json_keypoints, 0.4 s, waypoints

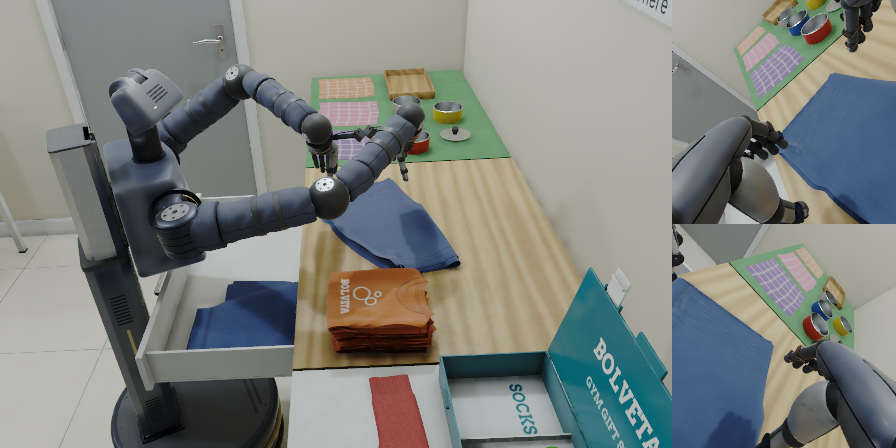R 688 -102 292, 11 1 -99, 27 96 3, 96, tips 15 -12 123, 21 105 124, 4 106 125, -13 107 122, -28 104 102. L 497 -60 289, 1 2 -100, -47 -88 -2, 67, tips 15 -6 124, 21 -88 126, 4 -88 125, -13 -88 121, -28 -90 109. Base. Camera -16 -1349 1052, 31 77 -55, 91 -40 -5
{"right": {"points": [675.2, -102.7, 410.8, 672.3, -157.8, 289.5, 703.9, -46.3, 293.5], "thumb": [15.0, -11.6, 123.2], "index": [21.3, 105.3, 124.3], "middle": [4.3, 106.1, 125.2], "ring": [-12.9, 106.5, 121.5], "little": [-28.0, 103.8, 102.4]}, "left": {"points": [495.7, -62.7, 408.5, 476.6, -98.5, 287.6, 517.6, -22.2, 289.5], "thumb": [14.8, -5.9, 124.5], "index": [21.1, -87.5, 125.7], "middle": [4.1, -87.6, 125.1], "ring": [-12.5, -88.3, 121.4], "little": [-27.9, -90.4, 108.8]}, "base": [0.0, 0.0, 0.000]}

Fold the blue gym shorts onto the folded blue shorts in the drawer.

{"right": {"points": [684.6, -104.7, 380.4, 680.7, -157.9, 259.2, 712.2, -50.5, 262.8], "thumb": [15.1, -3.8, 125.0], "index": [21.3, 101.1, 125.1], "middle": [3.3, 103.5, 125.1], "ring": [-12.9, 101.3, 121.6], "little": [-27.9, 99.9, 104.1]}, "left": {"points": [502.2, -66.5, 378.5, 482.9, -102.5, 257.6, 524.2, -25.8, 259.5], "thumb": [15.0, -5.9, 124.5], "index": [21.1, -87.7, 125.7], "middle": [4.1, -87.8, 125.2], "ring": [-12.5, -88.5, 121.4], "little": [-27.8, -90.3, 108.9]}, "base": [-0.1, 0.0, 0.000]}
